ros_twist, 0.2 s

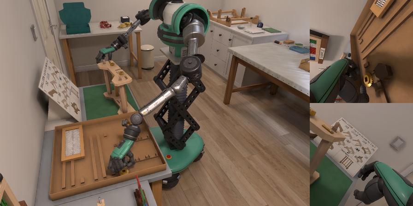R 459 -202 163, 36 10 -93, 90 23 38, 34, tips 15 22 124, 24 71 125, 7 71 126, -10 41 66, -22 39 60. L 495 637 24, -10 41 -91, -97 -26 -1, 20, tips 17 -23 106, 17 -72 107, 6 -43 74, -10 -40 66, -21 -39 59. Base. Camera 565 1252 750, -27 -80 -54, -95 32 0

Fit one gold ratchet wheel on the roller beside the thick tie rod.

right_twist: {linear: {x: 0.000, y: 0.000, z: 0.000}, angular: {x: 0.00, y: 0.00, z: 0.00}}
right_gripper: {position: 0.034}
right_thumb: {thumb_x: 0.000, thumb_y: 0.000, thumb_z: 0.000}
right_index: {index_x: 0.000, index_y: 0.000, index_z: 0.000}
right_middle: {middle_x: 0.000, middle_y: 0.000, middle_z: 0.000}
right_ring: {ring_x: 0.000, ring_y: 0.000, ring_z: 0.000}
right_little: {little_x: 0.000, little_y: 0.000, little_z: 0.000}
left_twist: {linear: {x: -0.004, y: 0.001, z: -0.006}, angular: {x: 0.01, y: 0.04, z: 0.00}}
left_gripper: {position: 0.020}
left_thumb: {thumb_x: 0.000, thumb_y: 0.000, thumb_z: 0.000}
left_index: {index_x: 0.000, index_y: 0.000, index_z: 0.000}
left_middle: {middle_x: 0.000, middle_y: 0.000, middle_z: 0.000}
left_ring: {ring_x: 0.000, ring_y: 0.000, ring_z: 0.000}
left_little: {little_x: 0.000, little_y: 0.000, little_z: 0.000}
cmd_vel: {linear: {x: 0.000, y: 0.000}, angular: {z: 0.00}}
